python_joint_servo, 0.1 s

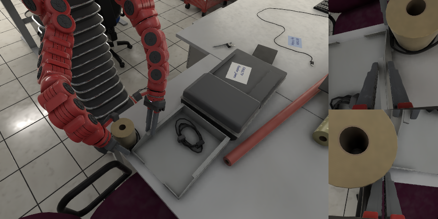R joints -21 14 29 11 64 -31 68, 657 -227 30, 22 36 -91, 96 7 26, 3. L joints -56 35 31 -13 29 -12 58, 666 -106 64, 27 -45 -85, -96 -3 -29, 19. Torso joints 670. Camera 981 -352 730, -42 43 -80, 69 72 2
right.servo_j([-0.367, 0.239, 0.502, 0.189, 1.119, -0.537, 1.186])
right.gripper.move(0.003)
left.servo_j([-0.977, 0.607, 0.548, -0.224, 0.510, -0.206, 1.005])
left.gripper.move(0.019)
torso.move(0.670)

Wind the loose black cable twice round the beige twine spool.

right.servo_j([-0.358, 0.237, 0.509, 0.191, 1.152, -0.540, 1.201])
right.gripper.move(0.000)
left.servo_j([-0.979, 0.606, 0.550, -0.224, 0.515, -0.204, 0.999])
left.gripper.move(0.014)
